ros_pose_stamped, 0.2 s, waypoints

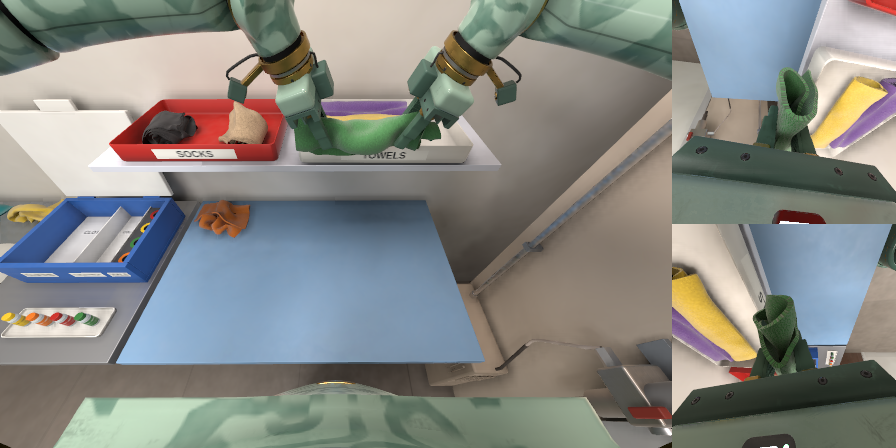R 505 -122 1261, 20 38 -90, -98 0 -22, 23. L 500 17 1261, 20 -34 -92, 98 0 21, 18. Base. Head 0 50. Camera 114 -1 1474, 64 0 -77, 0 -100 0
right_pose: {position: {x: 0.5048, y: -0.1216, z: 1.2612}, orientation: {x: -0.705, y: 0.675, z: 0.058, w: 0.211}}
right_gripper: {position: 0.0227}
left_pose: {position: {x: 0.5001, y: 0.0173, z: 1.2611}, orientation: {x: 0.707, y: 0.678, z: -0.046, w: 0.194}}
left_gripper: {position: 0.0181}
base: {forward: 0.0000, left: 0.0000, turn_left: 0.000}
head: {pan: -0.001, tilt: 0.873}

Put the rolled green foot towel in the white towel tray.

right_pose: {position: {x: 0.5037, y: -0.1205, z: 1.2619}, orientation: {x: -0.705, y: 0.675, z: 0.057, w: 0.212}}
right_gripper: {position: 0.0209}
left_pose: {position: {x: 0.4991, y: 0.0185, z: 1.2617}, orientation: {x: 0.707, y: 0.678, z: -0.045, w: 0.195}}
left_gripper: {position: 0.0160}
base: {forward: 0.0091, left: -0.0111, turn_left: 0.001}
